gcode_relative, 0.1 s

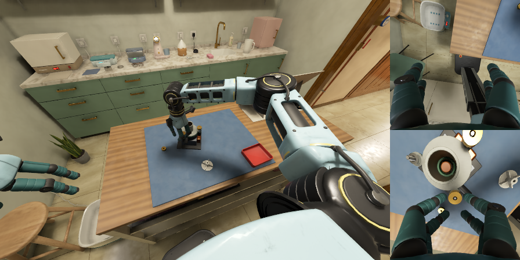R 520 -170 116, 0 0 -100, -98 -22 0, 29, tips 19 -22 131, 19 22 131, -19 19 130, -19 -19 130. L 352 213 296, 0 0 -100, 0 -100 0, 112, tips 19 66 131, 19 -66 131, -19 -66 131, -19 66 131. Base. Head -28 47. Camera 124 -37 584, 60 -33 -73, -47 -88 0

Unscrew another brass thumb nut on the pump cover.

T1 G91 G1 X3.2 Y-0.9 Z0.3 A0.0 B0.0 C-10.0 S28.4
